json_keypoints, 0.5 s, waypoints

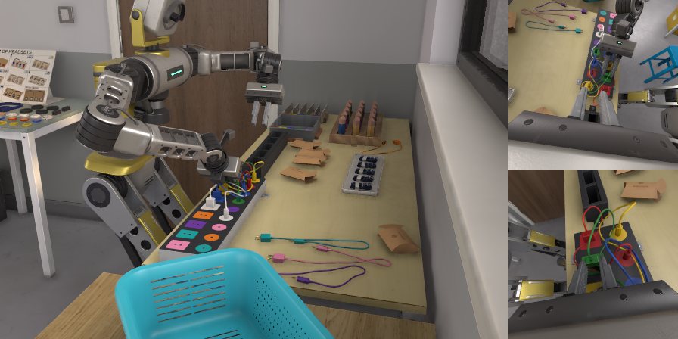R 310 -126 804, 0 72 -69, 100 1 1, 22. L 368 6 949, 0 -67 -74, -100 0 0, 22. Base. Camera 727 -1388 1320, -24 91 -34, 97 26 0
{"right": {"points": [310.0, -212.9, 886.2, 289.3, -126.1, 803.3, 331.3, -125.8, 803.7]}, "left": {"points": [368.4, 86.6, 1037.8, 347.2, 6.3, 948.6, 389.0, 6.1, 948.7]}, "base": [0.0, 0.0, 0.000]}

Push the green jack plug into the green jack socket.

{"right": {"points": [310.7, -209.3, 886.4, 300.3, -125.6, 800.4, 320.3, -125.5, 800.4]}, "left": {"points": [371.0, 86.1, 1037.8, 349.5, 5.9, 948.7, 391.2, 5.7, 948.6]}, "base": [0.1, 0.1, 0.000]}
